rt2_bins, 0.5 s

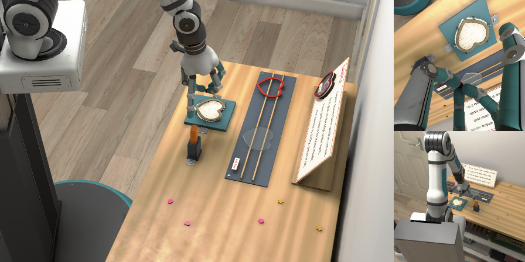R 504 -37 148, 21 -2 -98, 95 -23 21, 8, tips 0 -11 132, 93 -31 143, 7 10 132, -8 10 132, -97 -31 142. Base. Camera 409 -1326 1273, 4 71 -70, 100 -6 -1

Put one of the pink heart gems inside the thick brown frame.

0 142 173 70 131 166 115 255 128 128 128 128 128 128 128 128 128 128 128 128 128 128 128 128 128 128
